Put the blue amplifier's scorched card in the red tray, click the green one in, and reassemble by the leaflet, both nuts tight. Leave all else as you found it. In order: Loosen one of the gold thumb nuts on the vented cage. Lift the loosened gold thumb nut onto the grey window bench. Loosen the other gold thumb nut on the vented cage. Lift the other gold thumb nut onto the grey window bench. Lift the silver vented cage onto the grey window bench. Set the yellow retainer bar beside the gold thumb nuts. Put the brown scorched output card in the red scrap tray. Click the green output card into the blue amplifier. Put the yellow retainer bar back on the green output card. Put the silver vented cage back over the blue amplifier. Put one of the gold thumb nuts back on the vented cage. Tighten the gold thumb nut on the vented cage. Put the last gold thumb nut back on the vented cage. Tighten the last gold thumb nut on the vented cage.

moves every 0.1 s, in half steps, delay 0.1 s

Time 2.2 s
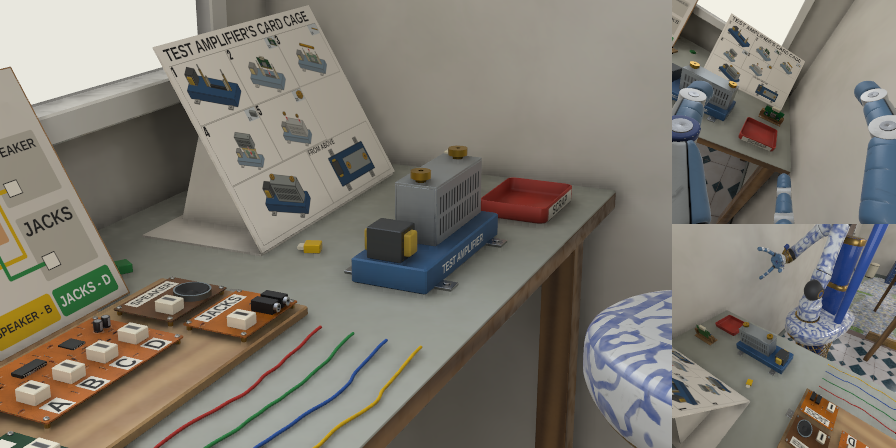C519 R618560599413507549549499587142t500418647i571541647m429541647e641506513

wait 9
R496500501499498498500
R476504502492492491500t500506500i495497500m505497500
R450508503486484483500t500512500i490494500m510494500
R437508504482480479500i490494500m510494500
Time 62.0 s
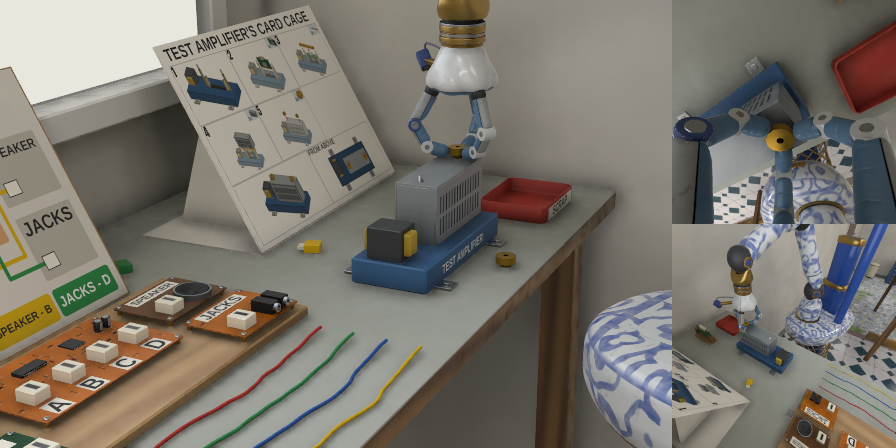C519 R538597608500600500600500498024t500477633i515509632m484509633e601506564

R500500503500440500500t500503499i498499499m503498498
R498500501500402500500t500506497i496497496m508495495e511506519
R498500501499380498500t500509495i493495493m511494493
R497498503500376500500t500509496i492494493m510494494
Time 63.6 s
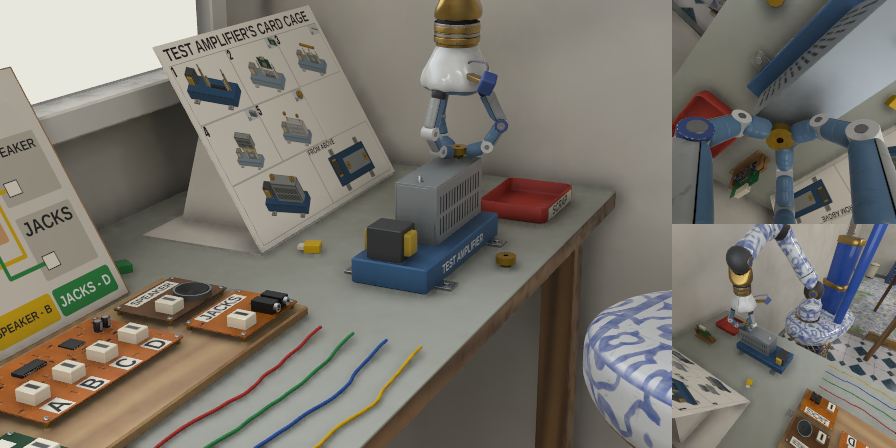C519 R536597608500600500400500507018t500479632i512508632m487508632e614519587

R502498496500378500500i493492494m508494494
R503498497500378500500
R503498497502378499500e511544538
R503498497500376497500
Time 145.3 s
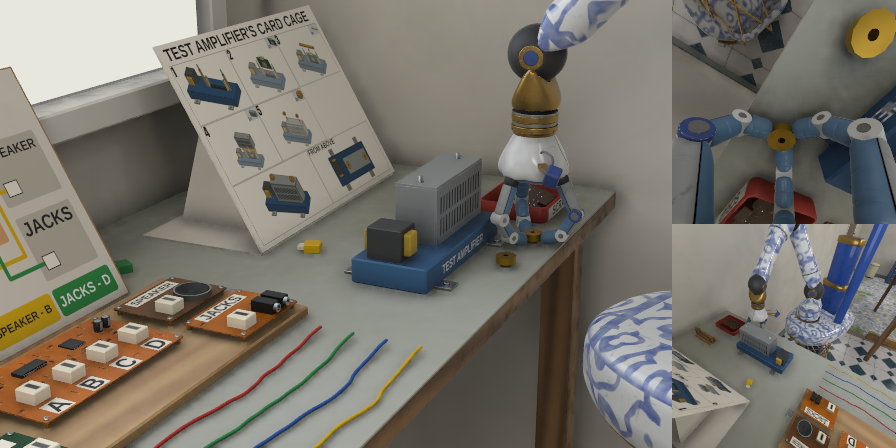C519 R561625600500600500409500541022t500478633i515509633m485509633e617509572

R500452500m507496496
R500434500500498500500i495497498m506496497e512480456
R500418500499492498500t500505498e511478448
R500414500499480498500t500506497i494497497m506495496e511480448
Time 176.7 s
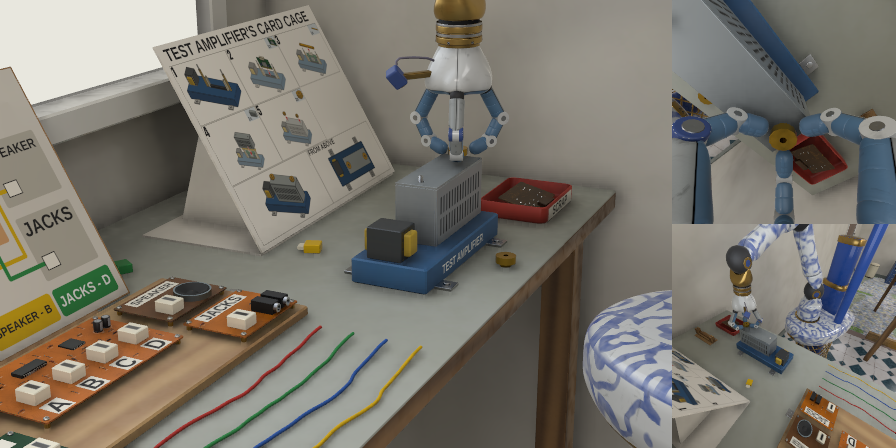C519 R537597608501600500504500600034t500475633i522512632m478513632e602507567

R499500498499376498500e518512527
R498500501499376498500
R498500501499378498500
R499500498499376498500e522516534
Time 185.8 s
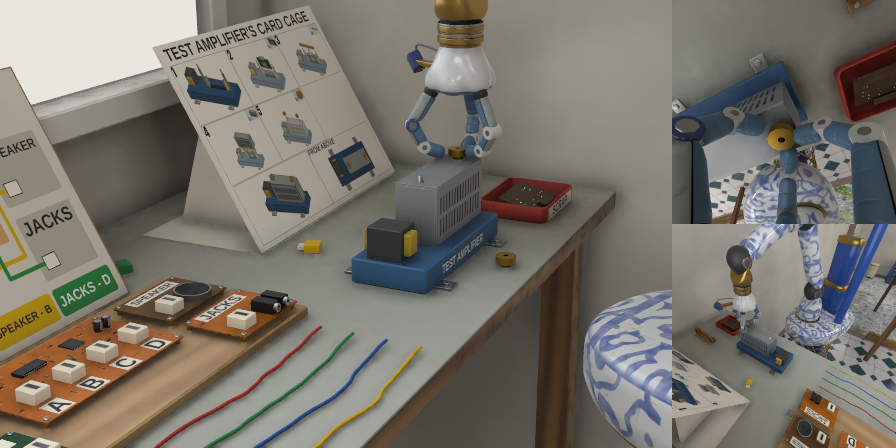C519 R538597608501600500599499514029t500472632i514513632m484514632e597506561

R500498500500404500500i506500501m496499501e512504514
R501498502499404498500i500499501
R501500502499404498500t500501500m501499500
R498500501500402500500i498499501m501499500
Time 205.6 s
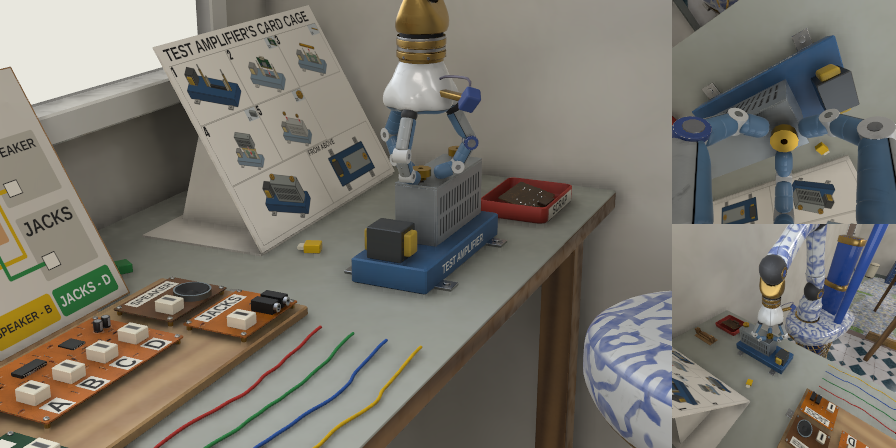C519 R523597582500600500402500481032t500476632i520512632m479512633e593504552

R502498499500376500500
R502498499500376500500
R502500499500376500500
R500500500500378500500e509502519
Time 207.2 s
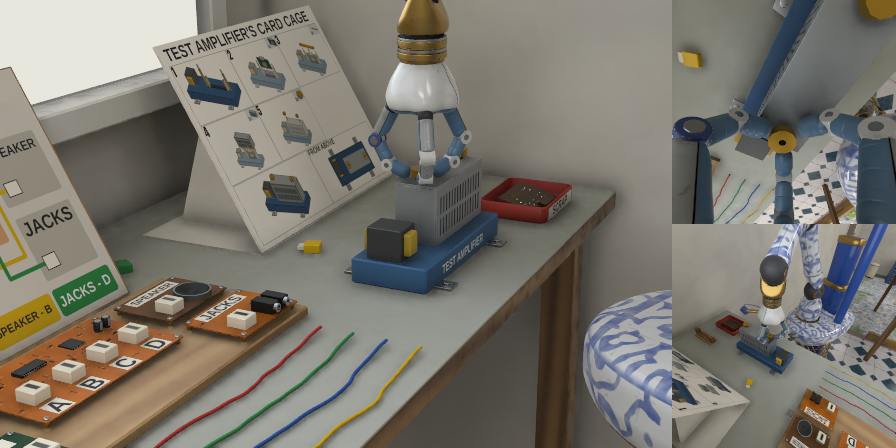C519 R524597582501600501588500452030t500477632i521512632m480511633e597505561

R502500499500506500500t500499500i496498500m504498500
R502500499499506498500i496498500m504498500
R502500499500506500500i496498500m504498500
R500500500500510500500i496498500m504497500
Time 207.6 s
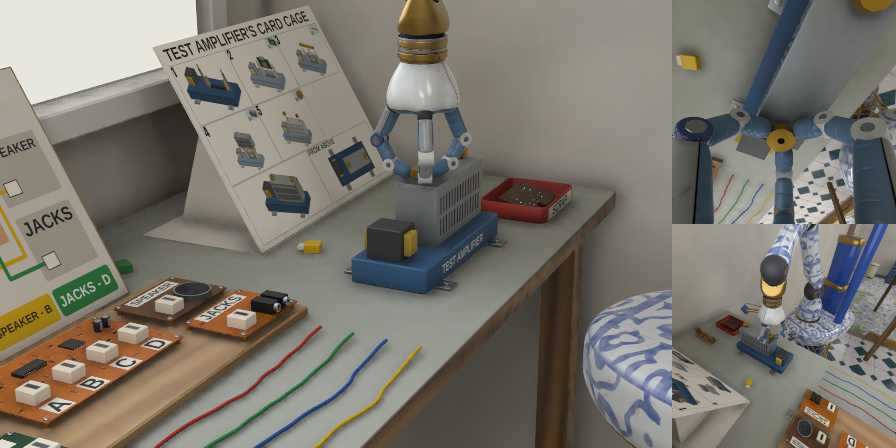C519 R524597581501600500586499448024t500477632i516509632m484509633e597505561

R500500500500522500500t500502500i499499499m502499499
R498500501498560501500t500505498i495497496m505497496
R497500500501600502500t500508496i491495493m509495493
R497500500500620500500t500508496i489495493m510493492
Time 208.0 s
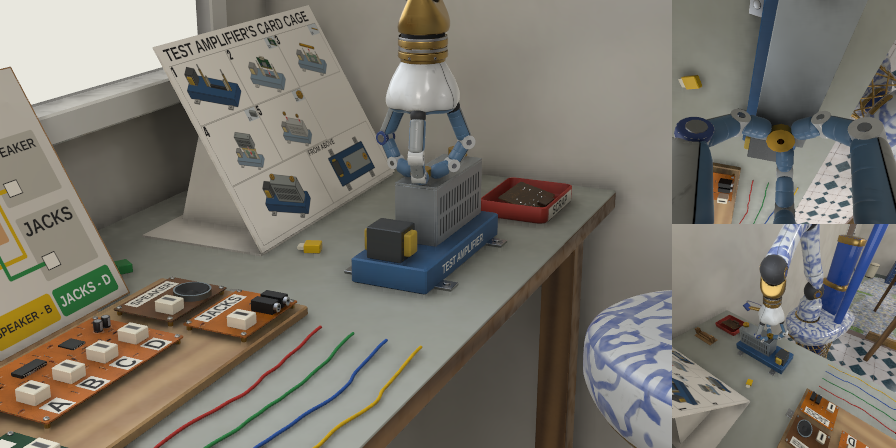C519 R524597581501600500566499425021t500479632i515508632m486510633e596505560

R497498500500622500500t500508497i489495494m510491493
R497498500500622500500
R497498500501624502500m509491493
R497498503501624502500t500507496
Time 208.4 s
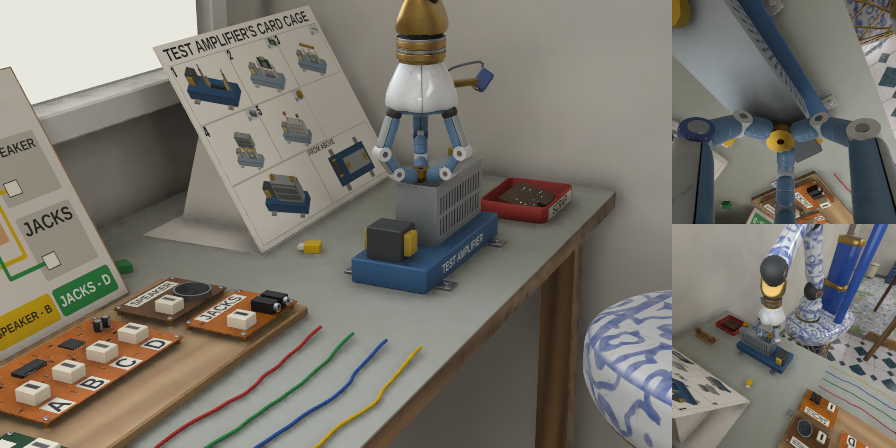C519 R523597581501600500484500401018t500480632i513508632m487509632e594504556

R497498503500624500500
R498498504500624500500
R500498506500626500500
R501498504501624502500
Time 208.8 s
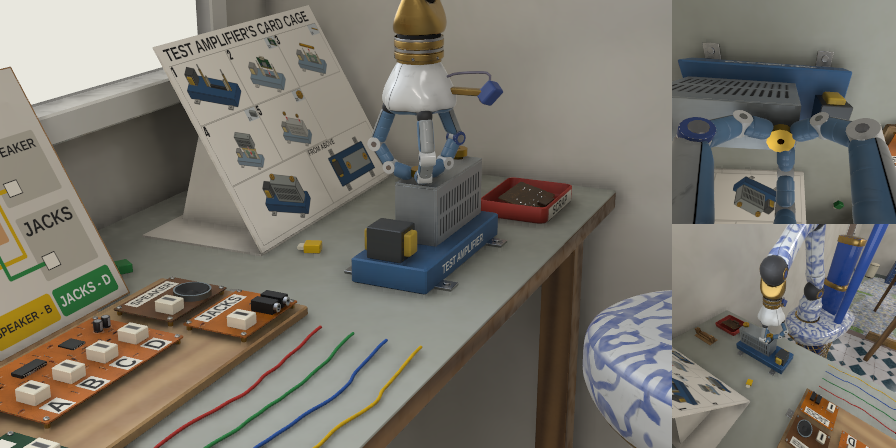C519 R523597581501600500413501451018t500480632i514508632m487510632e593504554

R501498504501624502500
R501498504500624503500m508490493
R504498505498624501500
R504498505500624500500
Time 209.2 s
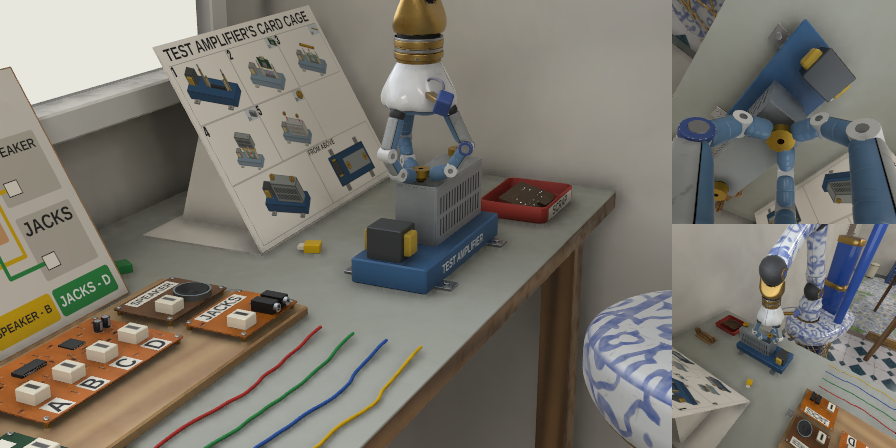C519 R523597582500600500407500538018t500480632i514508632m487509632e592504551

R505498503500622500500
R505498503501624502500
R506498500501624502500
R506498500500624500500
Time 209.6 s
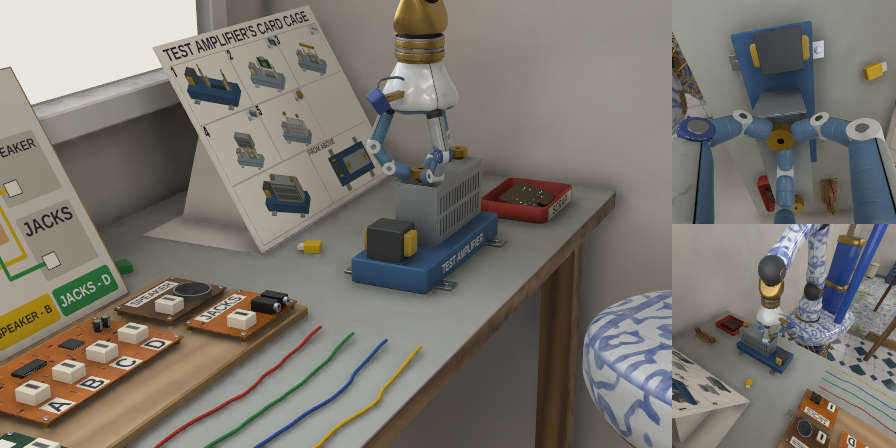C519 R523597582500600500472500596018t500479632i514508632m487509632e591504550

R506498500500624500500
R504498499500624500500
R505498496501622502500
R505498496501622502500
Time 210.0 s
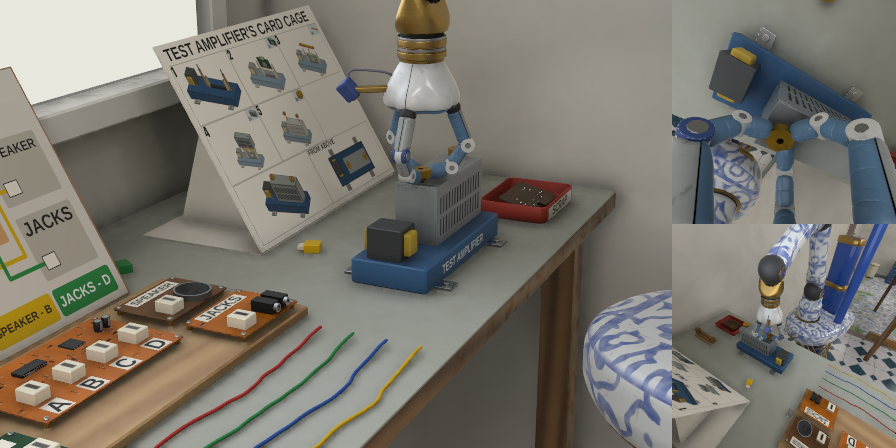C519 R524597583500600500548500588018t500479632i513507632m487509632e590503548

R503498497500624500500
R502498496500624500500
R502498496502614499500
R500498497502574499500t500508495i491496494m508490492
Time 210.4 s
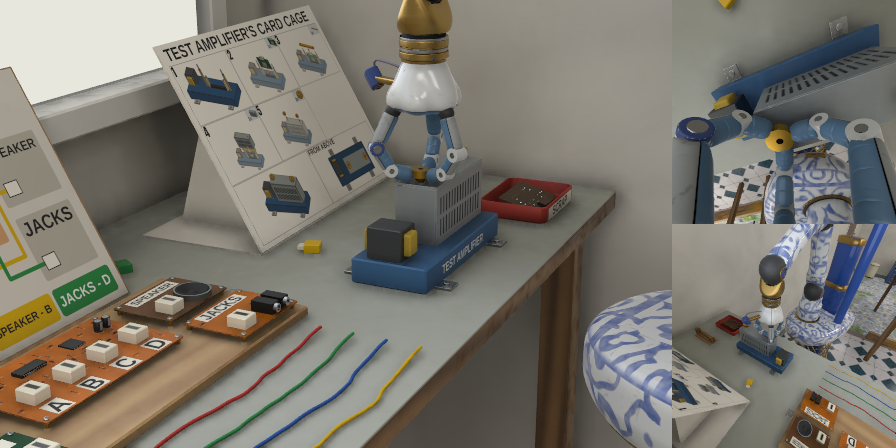C519 R524597582500600500600500507018t500479632i513508632m487508632e590503546

R499498498500528500500
hold
hold
R497498500500498500500t500504498i496498498m504495497
R497498500500494500500t500499500i500499500m501500500
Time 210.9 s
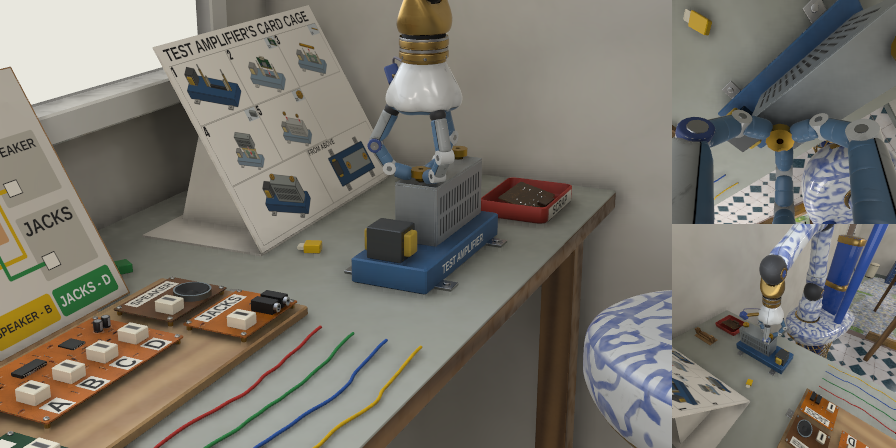C519 R524597582500600500599499485018t500479632i513508632m487508632e590503545

R497498500500484500500i501500500m499500500
R497498500500470500500t500498500i501500500m499500500
R498500501500434500500t500498500i501500499m498500499
R498500501500398500500t500497500i502500499m498501499
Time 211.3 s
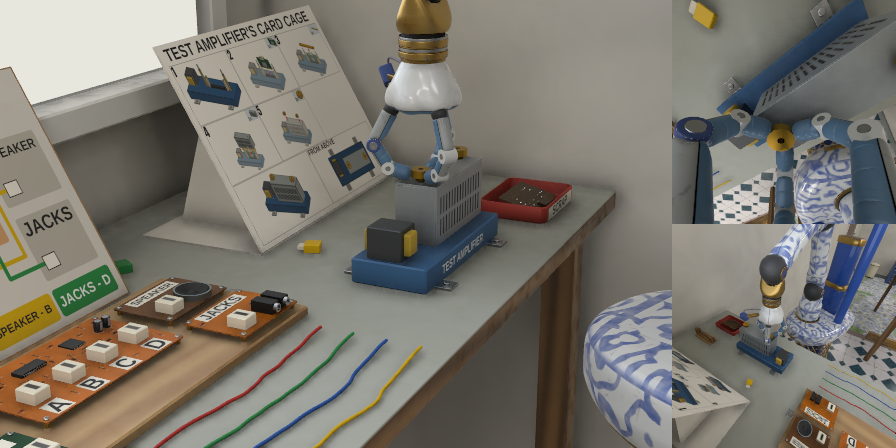C519 R524597582500600500600500493022t500478632i514509633m485510633e590503546

R498500501500380500500t500496500i507502499m494503499
R498500501500376500500t500498500i508503499m494504499
R501500502500376500500t500501500i506503500m496502500e506502513
R500500500499378498500i502501500
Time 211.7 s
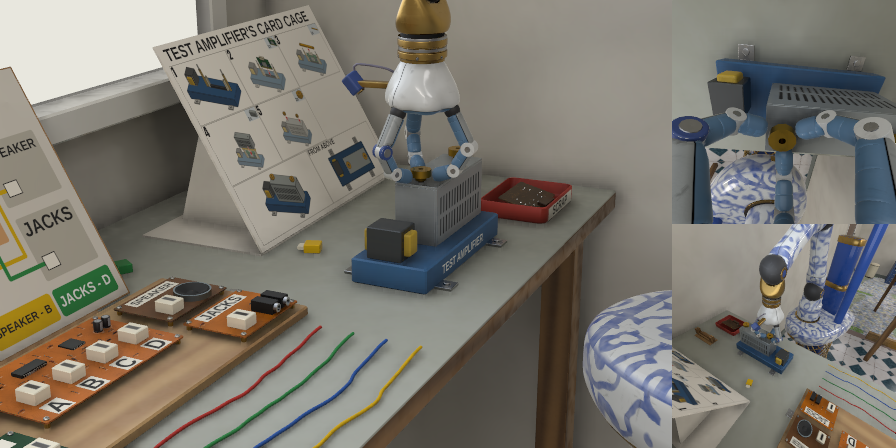C519 R523597582500600500572500569032t500474632i520511632m480512632e590503547

R500498500499378498500t500501500i500500501
R497500500500376500500i499500501
R498500501500376500500
R500500500500378500500
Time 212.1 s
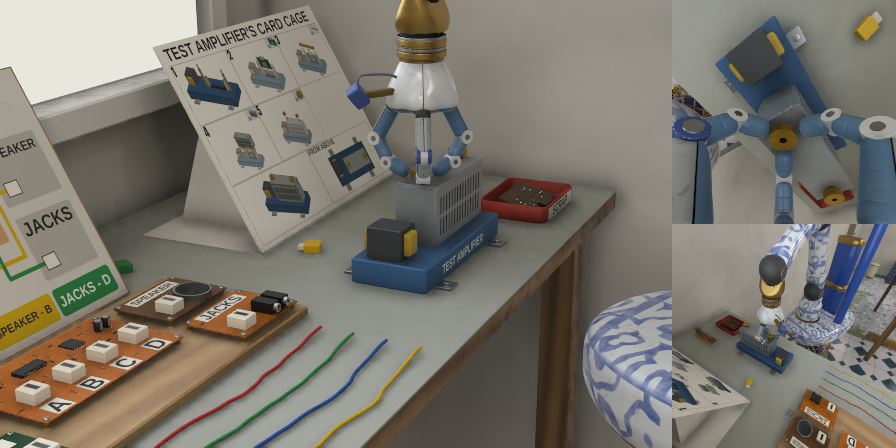C519 R523597582500600500491500600034t500475632i522512632m478512632e591503549

R500500500499376498500
R500500500499378498500
R499500498500376500500
R499498498500378500500
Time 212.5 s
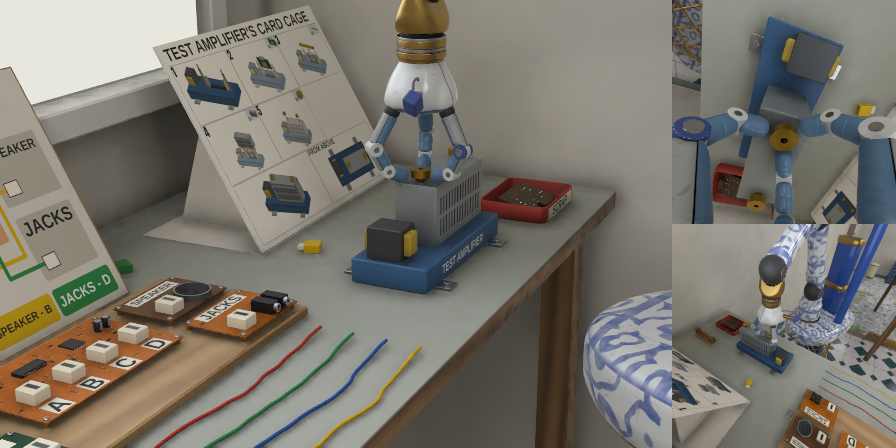C519 R523597582500600499417501556034t500475632i521513633m478512632e592504551

R499498498500378500500
R500500500499376498500
R502500499500376500500
R502500499500378500500
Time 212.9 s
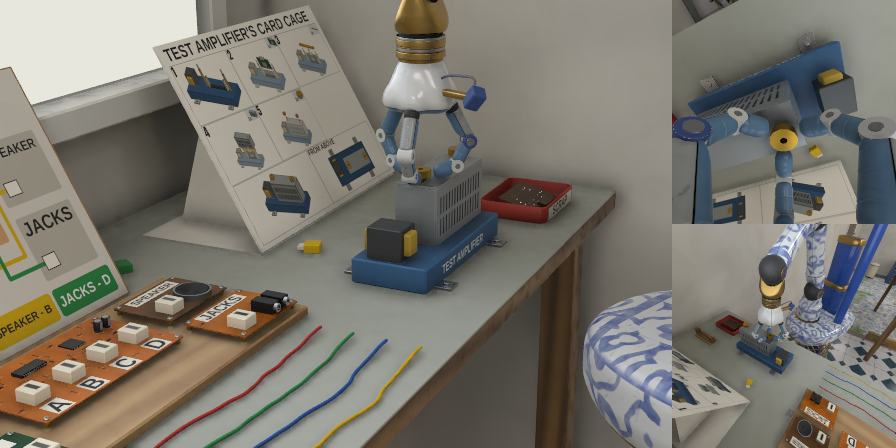C519 R523597582500600499404500471034t500475632i521513633m478512632e593504553

R502500499500376500500e507502518
R500500500500378500500
R501500502500376500500
R502500499502378499500
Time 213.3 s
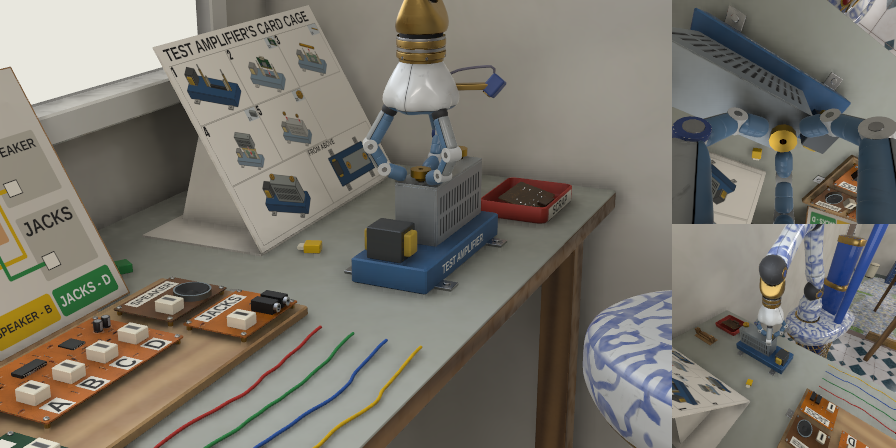C519 R523597581500600499452499412034t500475632i521513633m478512632e594504555

R502498499502376499500
R503498500499378498500
R501500502499378498500
R501500502500386500500
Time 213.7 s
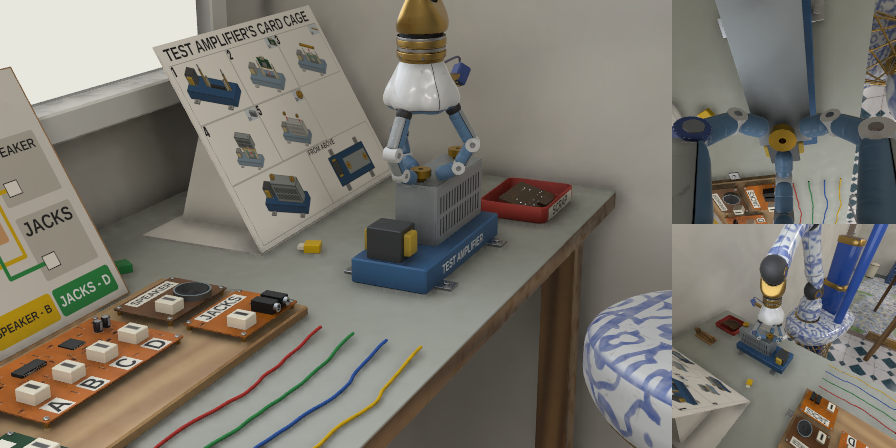C519 R524597581501600500549500413034t500475632i521513633m478512632e595505558

R500500500500426500500
R500500500500472500500
R500500500
hold
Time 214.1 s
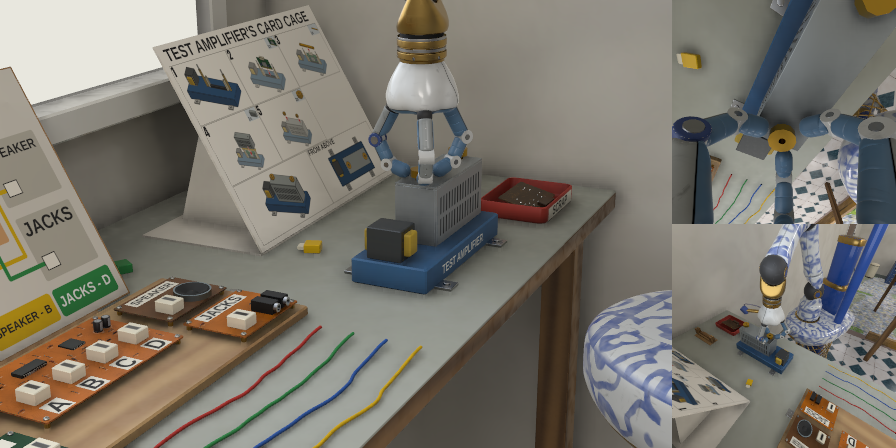C519 R524597582501600500587499451034t500475632i521513633m478512632e596505561

hold
hold
R502500499500502500500t500505500i496497500m504498500
R503500497500504500500
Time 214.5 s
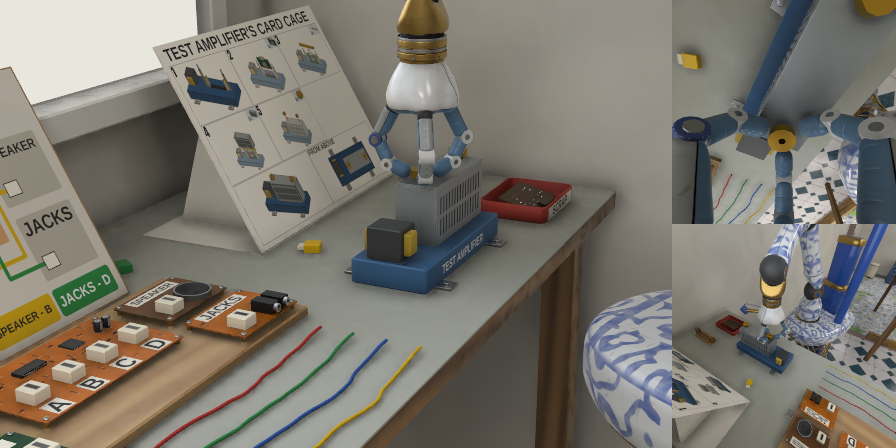C519 R524597582501600500587499451034t500475632i521513633m478512632e597505560

R502500499500504500500i496497500m504498500
R502500499500504500500t500498500i495497500m504497500
R503500500500504500500i495498500m504497500
R502500499500506500500i495498500m504498500
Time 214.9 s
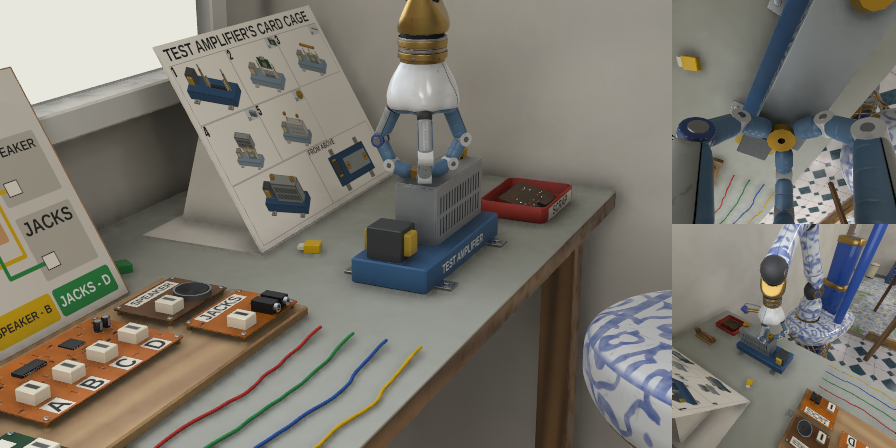C519 R524597581501600500585500448024t500477633i516509633m483510633e597505560

R500500500500512500500i495497500m501500500
R500500500500524500500t500503499i498499498m503499498
R499500498500560500500t500506498i494497496m506497496
R496500498500598500500t500505498i495498496m506497496
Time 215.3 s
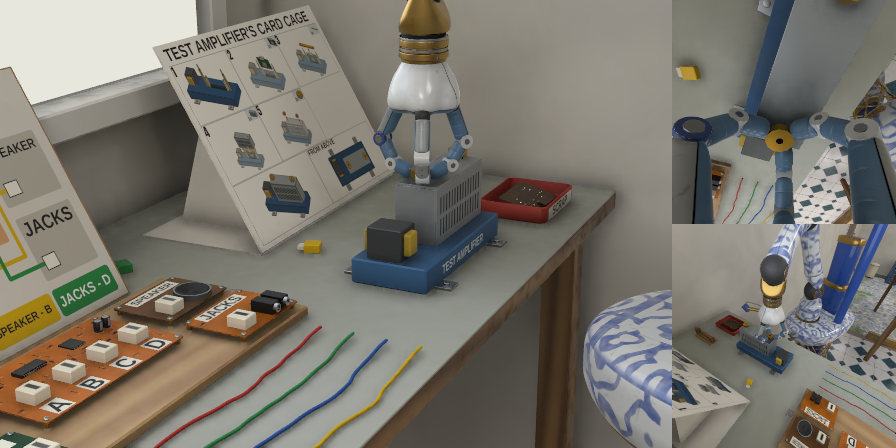C519 R524597581501600500577499436022t500477632i514507633m484509633e597505559

R496498498501618502500t500504498i494498496m506496496
R496498498501624502500t500504498i492497495m506495496
R494498500500624500500t500505497i491497494m507494495
R496498501500624500500i490496493m508493494
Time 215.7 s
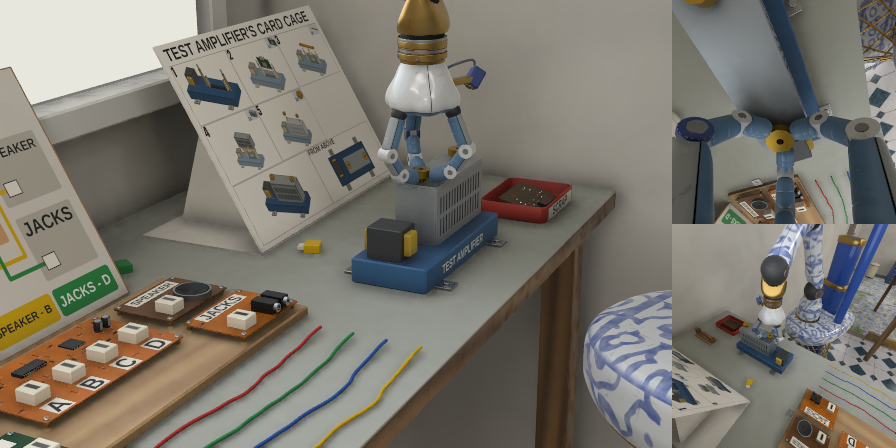C519 R524597581501600500504500400020t500479632i514507633m486510632e595504556

R495500504501624502500t500506497i489496493m509493494
R495498504501624502500i488496492m509492493
R497498505500624500500t500506497
R497498505500624500500
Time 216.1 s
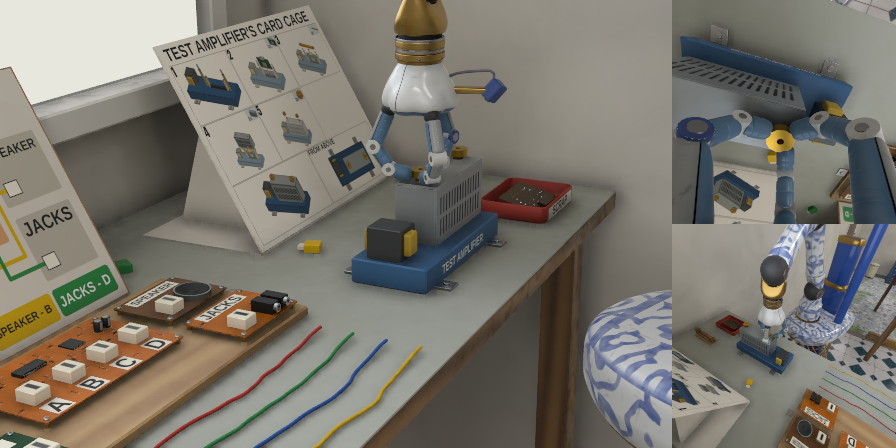C519 R523597581501600500424500435020t500479632i514507632m486510632e593504554

R498498507501624502500
R499498508501624502500i488496493
R501498507501622502500
R502498506501624502500
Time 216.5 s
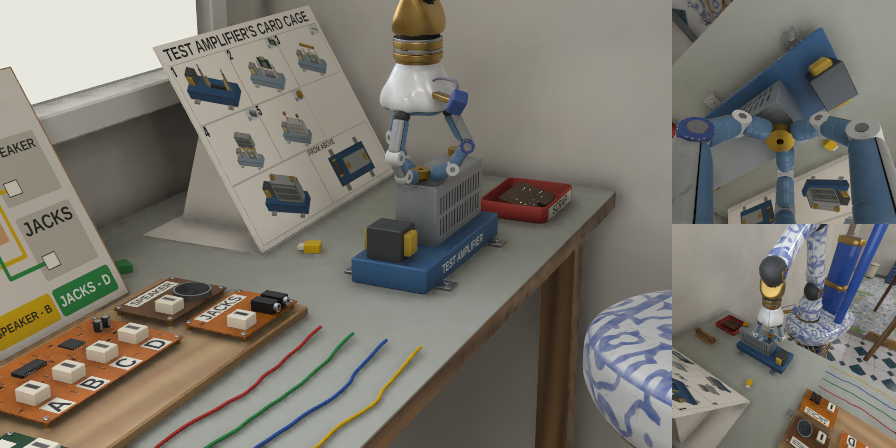C519 R522598582500600500402501518019t500479632i514507632m487509632e592504552

R504498507501624502500
R505498506498624501500
R505498506498624501500
R505498503500624500500
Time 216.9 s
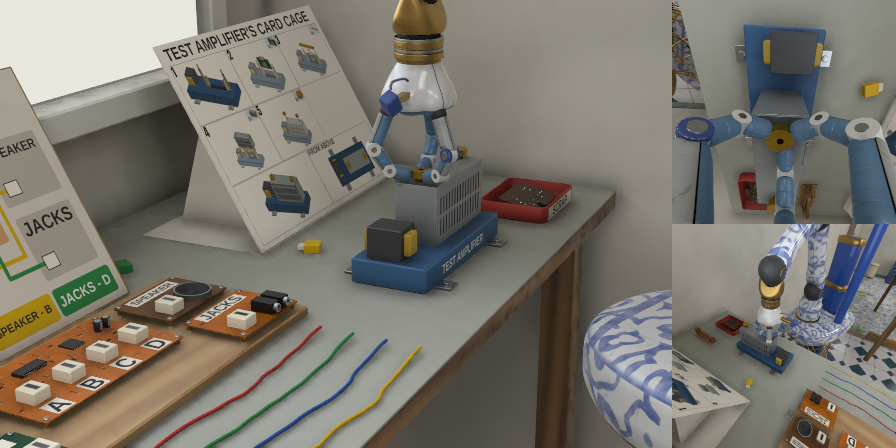C519 R523598582500600499453501588019t500479632i514507632m487509632e591504550

R507498502501622502500
R506498500501624502500
R507498499500624500500t500508496i491495494m507493495
R506500498500622500500
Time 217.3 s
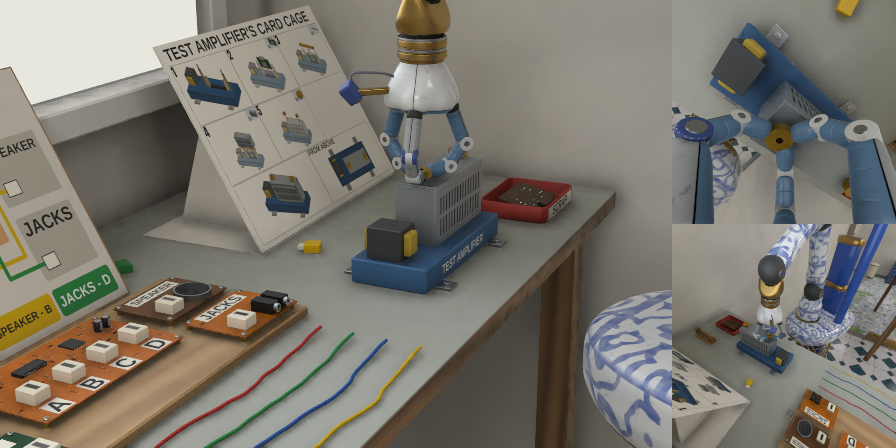C519 R523598583500600500539500592018t500478632i511508632m487509632e590503548

R505498496502624499500
R503498497502622499500
R502500496500624500500i492494494m507493494
R502500496501616502500
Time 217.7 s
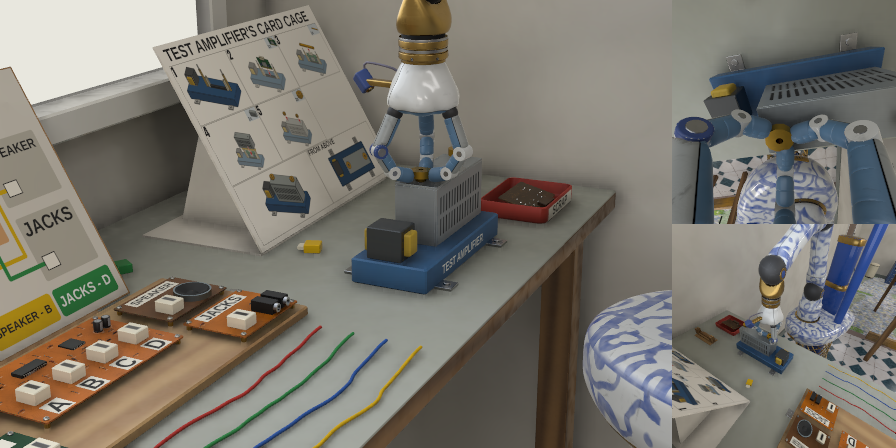C519 R524598582501600500596499527018t500478632i511509632m487509632e590503546

R500500497500574500500
hold
R500498500500504500500t500507496i495495496m505494495
Rt500505497i496495497m504495496
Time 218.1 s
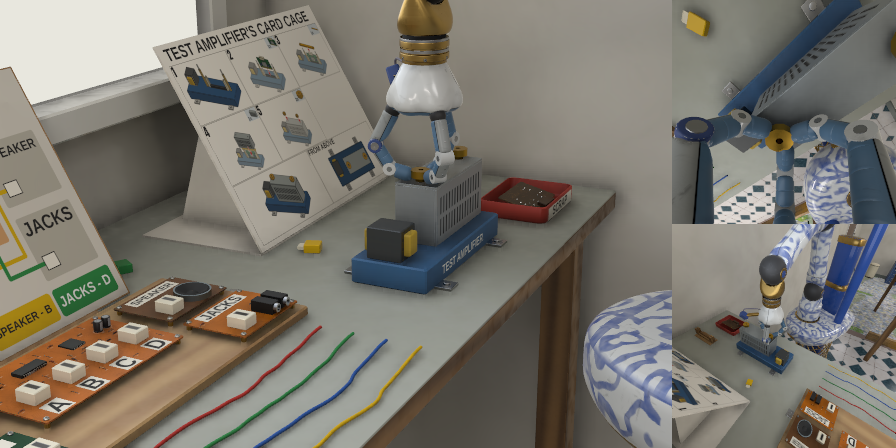C519 R524598582500600500599499483018t500478632i511508632m487509632e590503545

Rt500504498i497496498m503496498
R497500500500498500500t500502499i498499499m501498499
R494500500500494500500t500499500i500501500m500501500
R494500500500486500500m499500500
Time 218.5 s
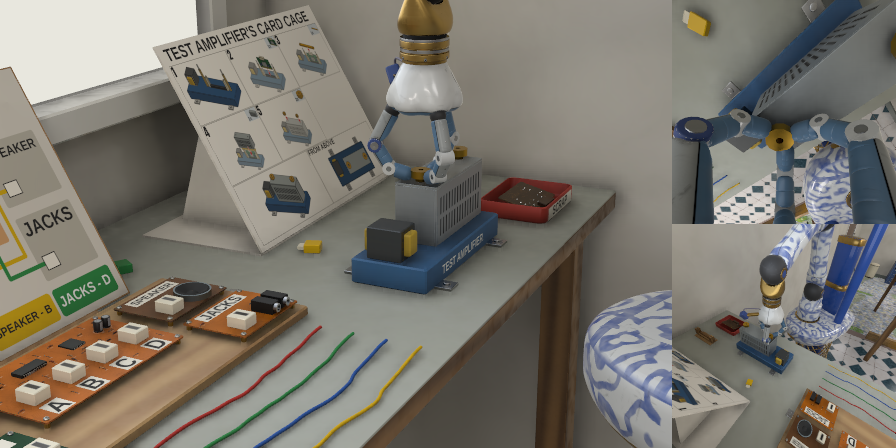C519 R524598582500600500599500484020t500478632i512509632m487510632e590503545

R497500500500470500500t500498500i501500499m499500499
R498500501500434500500t500497500i502500499m498500499
R498500501500398500500t500495500i506501499m494502499
R498500501500380500500t500498500i509501500m493503500
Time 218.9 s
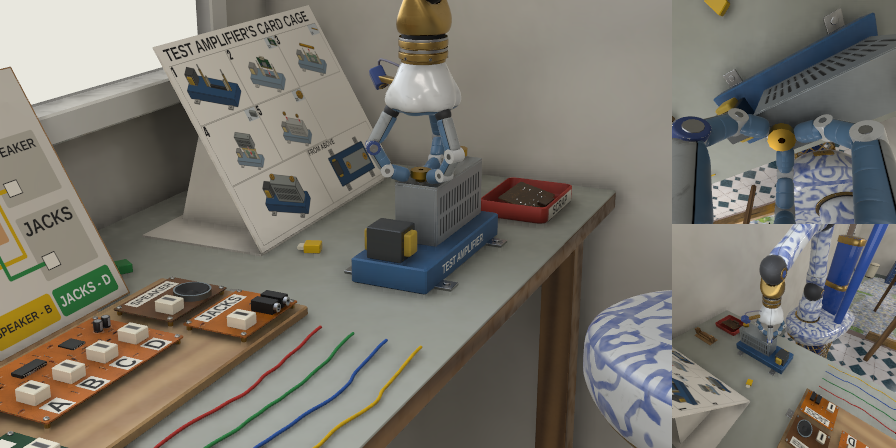C519 R524597582500600500600500508024t500476632i514512632m485510632e590503546

R500500503502376499500t500501500i509501500m494502500e506502513
R500500503502378499500i504501500m497501500
R498500501499378498500i501500500m499500500
R499500498499378498500i499500500
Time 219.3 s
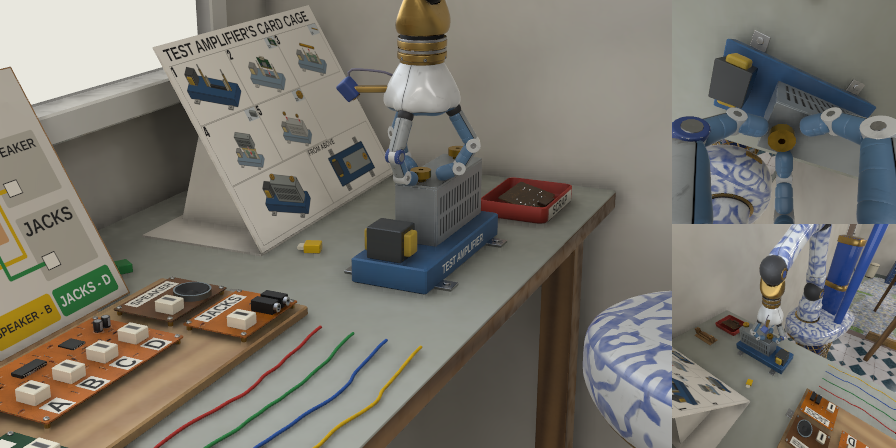C519 R523598582500600501548499588034t500475632i522512632m478513632e591503548

R500500500499376498500
R500498500499378498500
R498500501500378500500
R498500501500376500500
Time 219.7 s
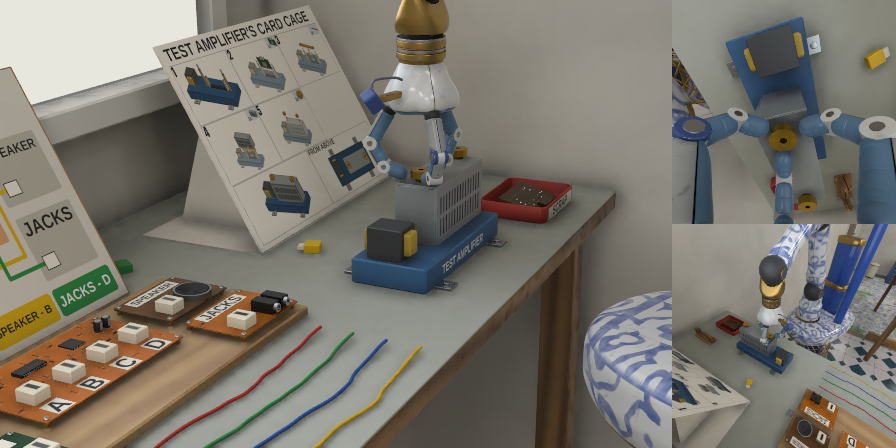C519 R523597582500600500462500592034t500476632i522512632m478513632e591504549

R500500500499376498500
R500500497499378498500
R499500498499378498500
R499498498500378500500
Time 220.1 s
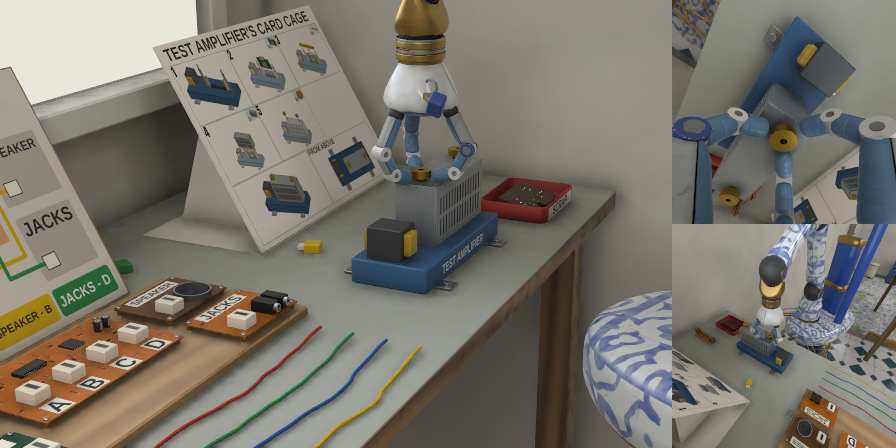C519 R523598582500600500404500528034t500476632i522512632m478513632e592504551

R500500500500376500500
R502500499500376500500
R502500499499376498500
R502498499499378498500
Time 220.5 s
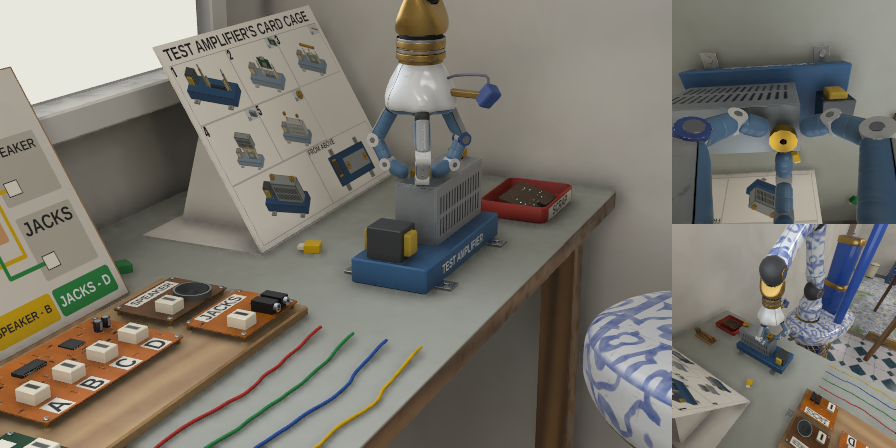C519 R523598582500600500412500452034t500476632i522512632m478513632e593504553

R500498500500376500500e509502519
R500500500500376500500
R501500502500378500500
R503500500500376500500
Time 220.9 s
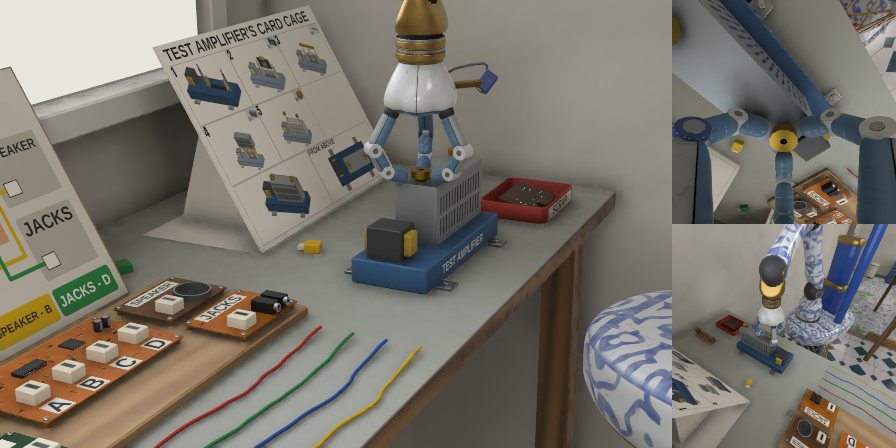C519 R523598581501600499493499400034t500476632i522512632m478513632e594504556

R503500500500376500500
R503500500500378500500
R500500500500386500500
R500500500500426500500
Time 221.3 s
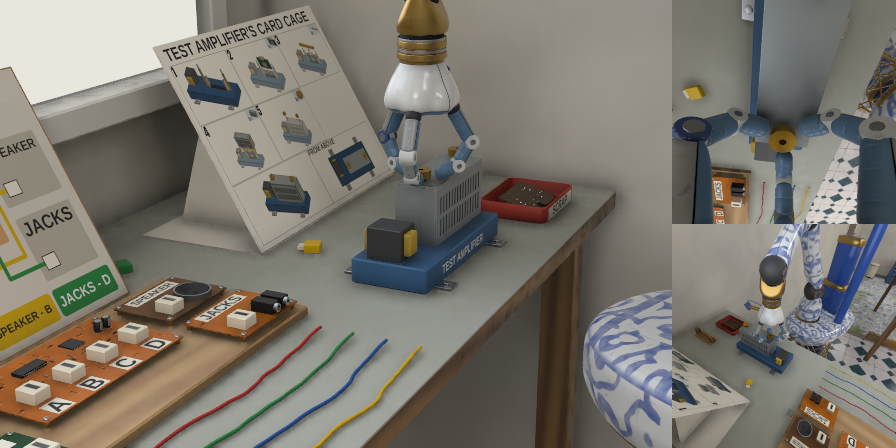C519 R524597582500600500573500431034t500476632i522512632m478513632e596505559

hold
R500500500500496500500
hold
Rt500502500i498499500m502499500
R504500499500502500500t500504500i496498500m504498500
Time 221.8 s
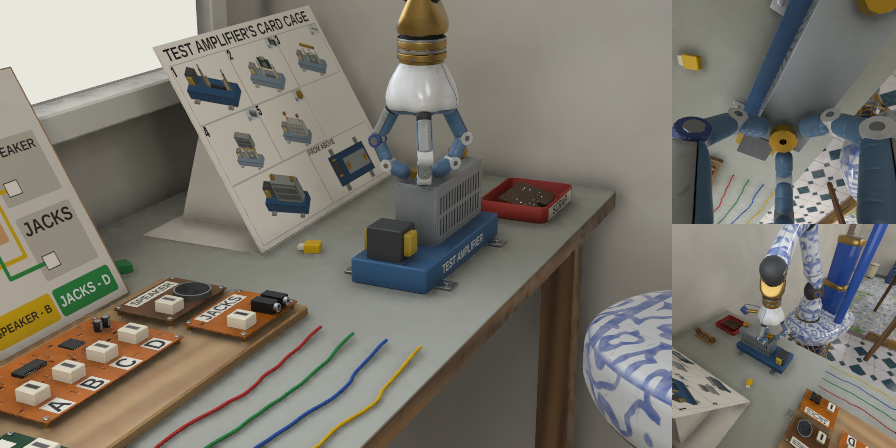C519 R524598582500600500586500449034t500476632i522512632m478513632e597505561

R506500498500504500500t500504500
R504498499500506500500t500504500i496498500m504498500
R502498499500506500500t500499500i496498501m504498501
R502500499500506500500i496498501m504498501
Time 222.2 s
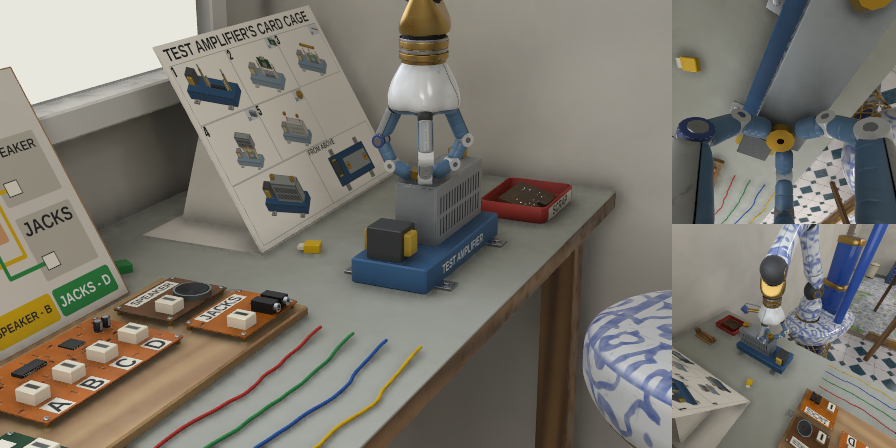C519 R524597581500600500585500447026t500478633i517510632m482510632e597505560

R502500499500506500500i496498500m504498500
R500500500500510500500i495497500m500499500
R500500500500522500500i495497500
R499500498500560500500t500504498i496498497m504497497
